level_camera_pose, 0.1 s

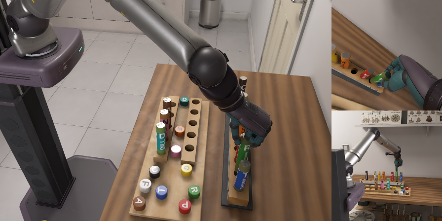R 193 518 483, 0 100 0, 98 0 -19, 11, tips 15 27 124, 15 61 126, 6 45 63, -10 43 56, -22 42 51. Base. Camera 685, 0 65 76, 100 1 0
R548630371500600500598500481011t500500500i500500500m500500500r500500500l500500500 B500500500

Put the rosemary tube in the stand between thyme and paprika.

R548631371500600500598500481000t501512497i502490497
